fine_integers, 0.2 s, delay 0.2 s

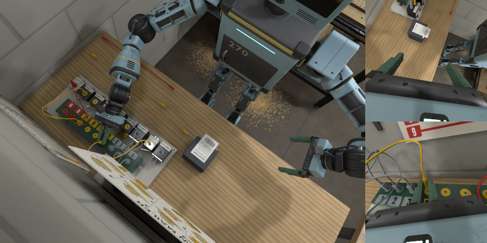R 727 -282 120, 88 23 -41, 26 -97 1, 11. L 385 326 338, 10 -58 -81, -99 -16 -1, 110. Base. Camera 775 92 1140, -30 -14 -94, -60 79 7
72653,-28165,12000,-25155,-3442,-16211,1109,38535,32635,33807,20238,-17261,6710,11000,0,0,0

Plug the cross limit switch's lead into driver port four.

73000,-28199,11668,-25155,-3443,-16201,0,38541,32651,33752,20240,-17256,6700,11000,-10,12,1
